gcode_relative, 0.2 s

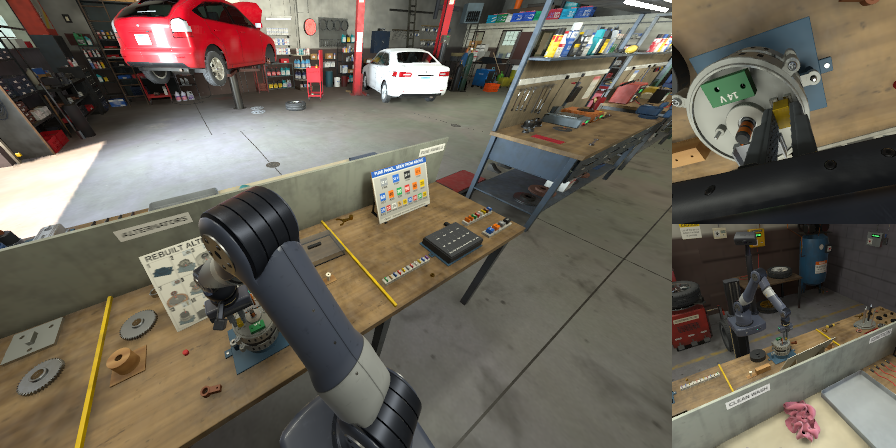R 465 195 159, 0 0 -100, -1 100 0, 15. Base. Camera 15 112 821, 67 -39 -63, -50 -87 0

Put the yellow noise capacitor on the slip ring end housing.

G91 G1 X-0.1 Y0.0 Z-2.3 A0.0 B0.0 C0.0 S0.0
